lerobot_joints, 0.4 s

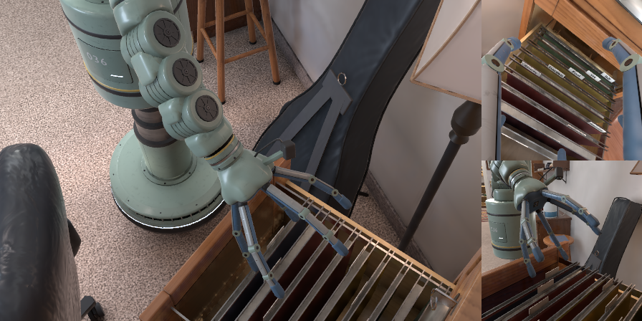R joints -33 17 -9 17 72 10 29, 480 610 351, 20 71 -67, 86 -46 -23, 182, tips 0 -100 192, 95 -31 192, 59 81 192, -59 81 192, -95 -31 192. Torso joints 219. Camera 860 689 1238, -48 -23 -85, -38 93 -4
{"j1.pos": -33.3, "j2.pos": 17.4, "j3.pos": -9.0, "j4.pos": 17.2, "j5.pos": 71.7, "j6.pos": 9.5, "j7.pos": 28.8, "grip.pos": 100, "thumb_x.pos": 0.0, "thumb_y.pos": -100.1, "thumb_z.pos": 191.5, "index_x.pos": 95.0, "index_y.pos": -30.9, "index_z.pos": 191.6, "middle_x.pos": 58.8, "middle_y.pos": 80.9, "middle_z.pos": 191.5, "ring_x.pos": -58.7, "ring_y.pos": 80.8, "ring_z.pos": 191.6, "little_x.pos": -95.1, "little_y.pos": -30.9, "little_z.pos": 191.5, "t1.pos": 219.4}

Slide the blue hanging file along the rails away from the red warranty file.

{"j1.pos": -35.4, "j2.pos": 18.3, "j3.pos": -7.6, "j4.pos": 17.6, "j5.pos": 76.5, "j6.pos": 8.8, "j7.pos": 21.0, "grip.pos": 100, "thumb_x.pos": 0.0, "thumb_y.pos": -100.1, "thumb_z.pos": 191.5, "index_x.pos": 95.0, "index_y.pos": -30.9, "index_z.pos": 191.6, "middle_x.pos": 58.7, "middle_y.pos": 80.8, "middle_z.pos": 191.6, "ring_x.pos": -58.7, "ring_y.pos": 80.8, "ring_z.pos": 191.6, "little_x.pos": -95.0, "little_y.pos": -30.9, "little_z.pos": 191.6, "t1.pos": 219.4}
